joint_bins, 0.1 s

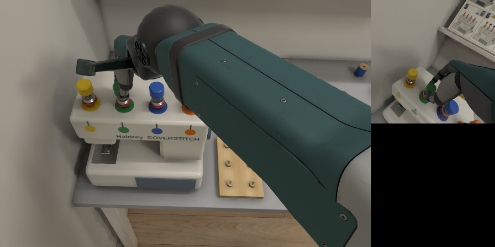R joints 13 11 93 34 27, 645 -107 290, 20 24 -95, 82 -57 3, 11, tips 12 28 124, 16 64 126, 7 44 64. Torso joints 470. Base. Camera 317 71 687, 38 -43 -82, -71 -71 4

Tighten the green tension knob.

128 127 130 127 131 0 125 123 130 127 133 130 128 128 129 128 128 128 128
